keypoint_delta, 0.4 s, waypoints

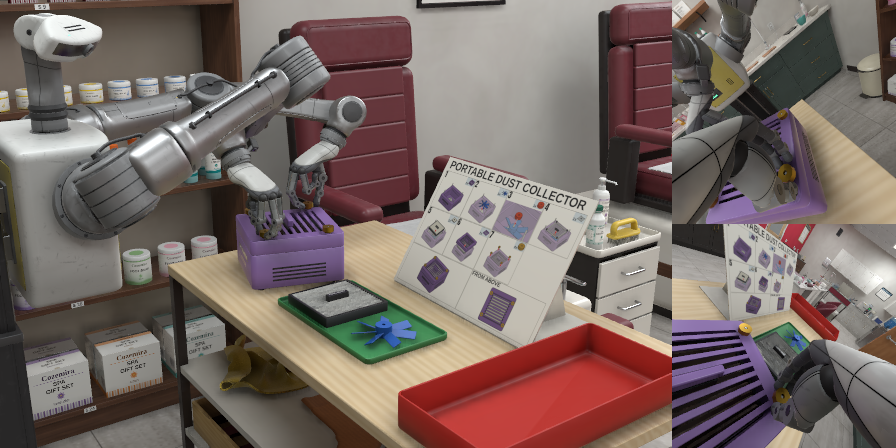R -157 536 1620, 0 100 0, 75 0 -66, 17, tips 16 34 134, 26 66 136, 6 67 135, -11 43 66. L -73 535 1835, 1 100 -1, 85 -1 52, 28, tips 15 -29 134, 26 -73 135, 6 -73 135, -11 -46 61. Base. Camera 669, 0 31 95, 100 1 0

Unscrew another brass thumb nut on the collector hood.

R501500499506499473493499530t500513496i498492498m500494498r500501497 L502499497496501464497500545t500499501i499502501m501500501r500502510 B500500500
